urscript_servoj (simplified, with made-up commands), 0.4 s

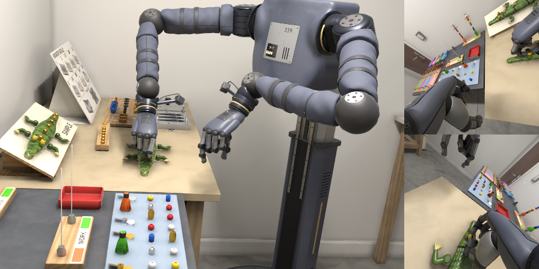R joints 84 44 -124 101 66 -15 13, 490 -125 30, 2 3 -100, 51 86 4, 2, tips 18 34 106, 18 57 108, 7 45 63, -10 42 56, -22 42 51. L joints 57 40 -87 130 22 -90 88, 420 100 103, 0 0 -100, -100 0 0, 34, tips 15 -13 124, 15 -80 125, 6 -43 74, -10 -41 66, -21 -39 60. Torso joints 794. Base. Camera 1177 1020 527, -58 -76 -29, -81 59 9
right: servoj([1.4704, 0.7620, -2.1683, 1.7676, 1.1554, -0.2626, 0.2246])
right: rq_move(250)
right: set_thumb([0.018, 0.034, 0.106])
right: set_index([0.018, 0.057, 0.108])
right: set_middle([0.007, 0.045, 0.063])
right: set_ring([-0.010, 0.042, 0.056])
right: set_little([-0.022, 0.042, 0.051])
left: servoj([0.9893, 0.7068, -1.5232, 2.2705, 0.3758, -1.5786, 1.5359])
left: rq_move(165)
left: set_thumb([0.015, -0.013, 0.124])
left: set_index([0.015, -0.080, 0.125])
left: set_middle([0.006, -0.043, 0.074])
left: set_ring([-0.010, -0.041, 0.066])
left: set_little([-0.021, -0.039, 0.060])
set_torso([0.794])
set_base([0.000, 0.000, 0.0000])

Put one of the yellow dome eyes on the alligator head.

right: servoj([1.4851, 0.7676, -2.1696, 1.7801, 1.1658, -0.2698, 0.2209])
right: rq_move(255)
right: set_thumb([0.018, 0.040, 0.104])
right: set_index([0.020, 0.052, 0.105])
right: set_middle([0.007, 0.045, 0.062])
right: set_ring([-0.011, 0.042, 0.056])
right: set_little([-0.021, 0.041, 0.052])
left: set_thumb([0.015, -0.012, 0.124])
left: set_middle([0.006, -0.044, 0.073])
left: set_little([-0.022, -0.039, 0.059])
